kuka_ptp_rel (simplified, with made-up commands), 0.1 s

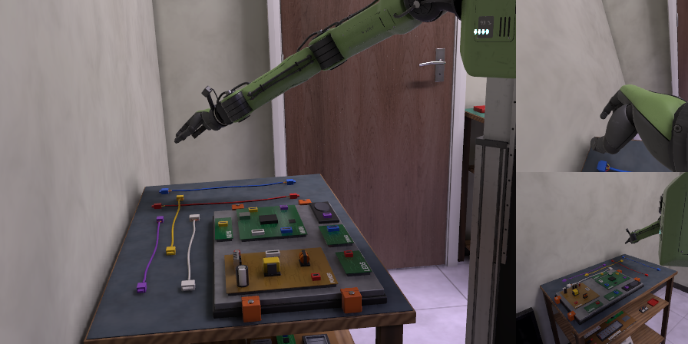R joints -20 69 63 -45 168, 334 -821 946, 64 -51 -58, -58 -81 7, 24, tips 15 20 124, 15 74 125, 6 44 75, -10 40 66. Torso joints 753. Base. Camera 1158 549 1271, -61 -75 -27, -77 64 -5

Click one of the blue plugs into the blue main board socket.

PTP_REL {A1 0.43, A2 -0.30, A3 -0.41, A4 0.27, A5 -0.48}
GRIP(24.9)
SET_torso({t1 -10.1})
